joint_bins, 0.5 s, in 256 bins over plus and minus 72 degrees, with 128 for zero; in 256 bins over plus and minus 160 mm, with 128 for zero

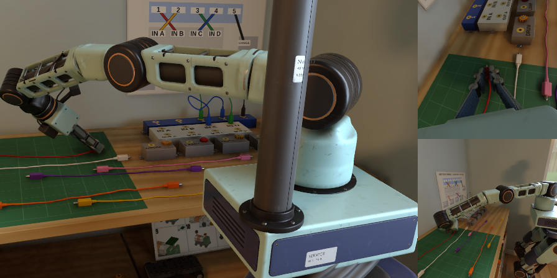R joints -40 86 -5 26 -41 83 -66, 663 255 23, 32 -66 -68, -90 -44 0, 12. Torso joints 350. Base. Camera -597 453 501, 87 -37 -34, -37 -93 6

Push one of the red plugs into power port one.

128 110 128 153 129 122 133 0 128 128 128 128
